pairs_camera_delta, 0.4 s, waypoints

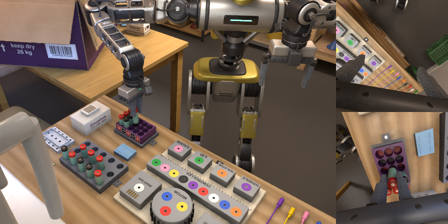R -115 -3 1113, 0 79 62, -63 48 -62, 20. L 331 -86 885, -1 79 62, 100 5 -5, 110. Base. Camera 797, 1 -79 -62

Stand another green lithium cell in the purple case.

R: position x=-1 y=+11 z=+10 rotation rx=-0.7 ry=-0.2 rz=+0.2 grip=-6 | base forward=+0 left=+0 turn_left=+0.0
